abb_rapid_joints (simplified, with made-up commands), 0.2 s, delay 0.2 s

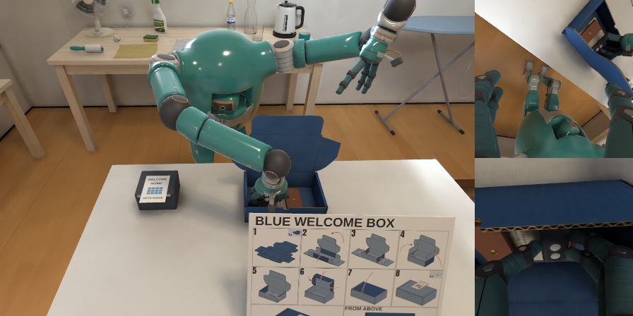R joints 122 35 -95 59 124 -84 155, 561 -27 40, -32 13 -94, -36 -93 -1, 30, tips 0 -23 145, 12 26 147, -12 21 146. L joints 118 86 -47 93 -58 111 -20, 470 272 331, -3 -31 -95, 35 -89 28, 126, tips 0 75 146, 12 -74 146, -12 -74 146. Torso joints 340. Base. Camera 1108 -345 734, -71 28 -64, 35 94 1
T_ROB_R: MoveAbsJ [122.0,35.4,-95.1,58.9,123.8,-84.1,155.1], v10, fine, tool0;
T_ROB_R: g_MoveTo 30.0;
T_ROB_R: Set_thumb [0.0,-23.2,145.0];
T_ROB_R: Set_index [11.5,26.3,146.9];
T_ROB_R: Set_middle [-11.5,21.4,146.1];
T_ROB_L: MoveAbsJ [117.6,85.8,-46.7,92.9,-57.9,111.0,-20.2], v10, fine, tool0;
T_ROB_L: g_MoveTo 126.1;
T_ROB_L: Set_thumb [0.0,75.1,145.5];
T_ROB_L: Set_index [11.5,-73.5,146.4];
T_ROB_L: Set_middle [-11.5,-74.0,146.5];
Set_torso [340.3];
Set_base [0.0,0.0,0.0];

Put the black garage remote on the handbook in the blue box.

T_ROB_R: MoveAbsJ [121.5,35.6,-95.2,59.7,123.2,-82.9,155.3], v30, fine, tool0;
T_ROB_R: g_MoveTo 34.7;
T_ROB_R: Set_thumb [0.0,-25.8,145.2];
T_ROB_R: Set_index [11.5,29.3,147.0];
T_ROB_R: Set_middle [-11.5,24.0,146.1];
T_ROB_L: MoveAbsJ [117.6,85.7,-46.7,92.8,-58.0,111.0,-20.3], v10, fine, tool0;
T_ROB_L: Set_thumb [0.0,74.2,145.7];
T_ROB_L: Set_index [11.5,-73.9,146.3];
Set_base [0.1,0.1,0.0];
